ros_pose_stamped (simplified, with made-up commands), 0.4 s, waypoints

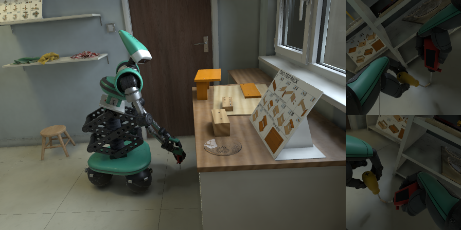R 472 -39 156, 6 31 -95, 100 -9 4, 32, tips -3 21 122, 23 65 124, 7 71 125, -12 77 122, -27 68 109. L 475 62 165, 10 -19 -98, -93 33 -16, 16, tips 15 -30 124, 24 -64 126, 5 -58 124, -10 -43 56, -22 -42 50. Base. Camera 177 -1955 1291, 13 92 -36, 98 -17 -9
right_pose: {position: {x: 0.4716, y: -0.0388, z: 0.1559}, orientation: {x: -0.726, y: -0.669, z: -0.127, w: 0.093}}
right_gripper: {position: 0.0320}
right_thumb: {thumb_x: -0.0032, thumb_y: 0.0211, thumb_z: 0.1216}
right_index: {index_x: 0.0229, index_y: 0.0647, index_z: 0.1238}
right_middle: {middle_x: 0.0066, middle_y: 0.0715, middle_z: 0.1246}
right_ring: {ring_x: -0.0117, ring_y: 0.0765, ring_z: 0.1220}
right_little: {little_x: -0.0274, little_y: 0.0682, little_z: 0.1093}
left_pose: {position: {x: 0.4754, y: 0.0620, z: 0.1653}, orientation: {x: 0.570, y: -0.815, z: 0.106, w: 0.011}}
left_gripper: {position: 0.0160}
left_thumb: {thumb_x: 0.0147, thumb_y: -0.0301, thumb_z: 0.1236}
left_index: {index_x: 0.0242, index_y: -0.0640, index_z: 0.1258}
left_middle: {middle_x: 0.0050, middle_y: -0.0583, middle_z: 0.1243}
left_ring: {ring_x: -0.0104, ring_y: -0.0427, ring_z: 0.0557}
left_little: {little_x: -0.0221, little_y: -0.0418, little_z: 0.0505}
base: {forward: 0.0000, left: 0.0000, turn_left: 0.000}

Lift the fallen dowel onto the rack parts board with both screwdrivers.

right_pose: {position: {x: 0.4718, y: -0.0387, z: 0.1562}, orientation: {x: -0.726, y: -0.669, z: -0.128, w: 0.093}}
right_gripper: {position: 0.0170}
right_thumb: {thumb_x: 0.0178, thumb_y: 0.0701, thumb_z: 0.1016}
right_index: {index_x: 0.0197, index_y: 0.0408, index_z: 0.1130}
right_middle: {middle_x: 0.0049, middle_y: 0.0547, middle_z: 0.1187}
right_ring: {ring_x: -0.0108, ring_y: 0.0693, ring_z: 0.1208}
right_little: {little_x: -0.0273, little_y: 0.0686, little_z: 0.1093}
left_pose: {position: {x: 0.4758, y: 0.0625, z: 0.1661}, orientation: {x: 0.569, y: -0.815, z: 0.109, w: 0.014}}
left_gripper: {position: 0.0010}
left_thumb: {thumb_x: 0.0204, thumb_y: -0.0729, thumb_z: 0.1007}
left_index: {index_x: 0.0184, index_y: -0.0296, index_z: 0.1081}
left_middle: {middle_x: 0.0054, middle_y: -0.0440, middle_z: 0.1166}
left_ring: {ring_x: -0.0106, ring_y: -0.0429, ring_z: 0.0556}
left_little: {little_x: -0.0213, little_y: -0.0407, little_z: 0.0519}
base: {forward: -0.0348, left: -0.1139, turn_left: -0.022}
